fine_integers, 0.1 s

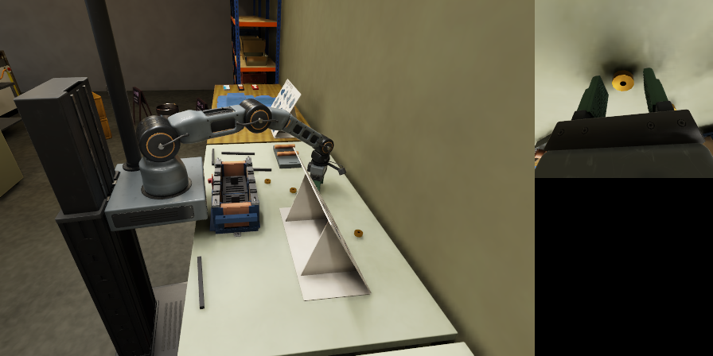R 657 136 27, 0 0 -100, -58 -81 0, 52. Base. Camera 192 -845 682, 20 84 -51, 97 -23 2
65666,13596,2667,29878,-9617,-41,5187,0,0,0

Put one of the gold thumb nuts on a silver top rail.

65705,13622,1608,29886,-9624,-13,5187,11,0,-2
